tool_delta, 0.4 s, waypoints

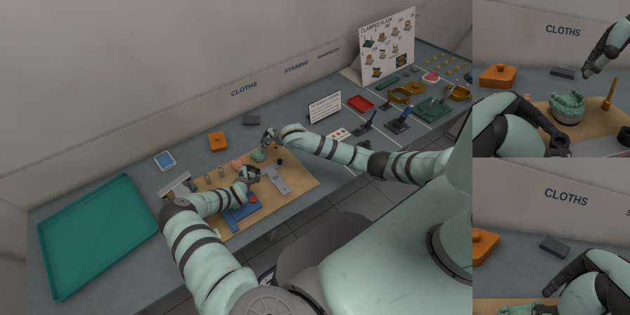R 55 722 596, -47 88 1, 1 0 100, 5, tips 13 27 104, 13 52 105, 6 37 62. L 26 781 499, 69 60 39, 50 -1 -87, 8, tips 13 -26 104, 13 -54 105, 5 -38 53. Base. Camera 827, -6 80 59, 100 8 0

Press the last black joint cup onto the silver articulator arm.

R500500500500500500499t500500500i500500500m500500500 L493500505500500500492t501489497i502511497m500500500 B500500500
